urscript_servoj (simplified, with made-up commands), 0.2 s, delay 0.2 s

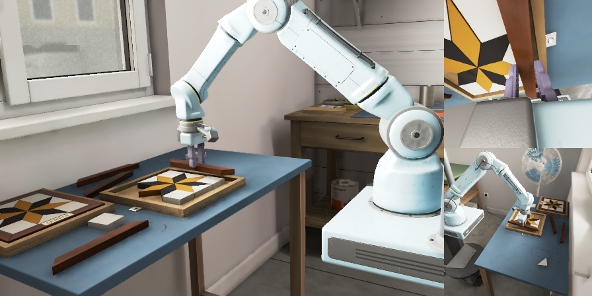R joints -23 42 -21 95 4 55 -15, 599 85 842, 0 -1 -100, -10 -100 1, 24. Torso joints 441. Camera -136 1040 1146, 54 -81 -22, -84 -55 -4
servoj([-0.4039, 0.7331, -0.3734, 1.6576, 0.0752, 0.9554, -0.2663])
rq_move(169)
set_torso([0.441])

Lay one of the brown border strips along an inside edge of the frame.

servoj([-0.3545, 0.7369, -0.3408, 1.6602, 0.0668, 0.9275, -0.3581])
rq_move(191)
